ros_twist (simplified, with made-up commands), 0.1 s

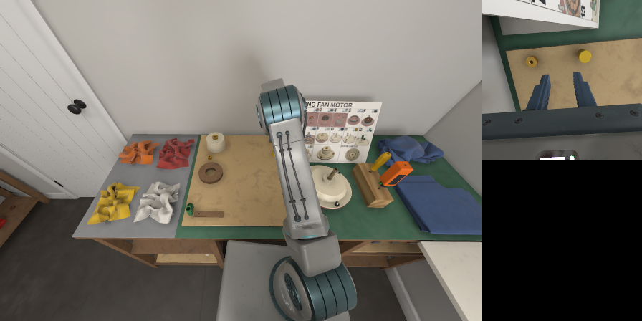R 679 75 107, 1 -14 -99, -100 -9 1, 33. Base. Camera 0 158 717, 64 7 -77, 10 -99 0

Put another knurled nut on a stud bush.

twist: {linear: {x: 0.142, y: -0.009, z: -0.089}, angular: {x: 0.00, y: 0.00, z: 0.00}}
gripper: {position: 0.033}
cmd_vel: {linear: {x: 0.000, y: 0.000}, angular: {z: 0.00}}
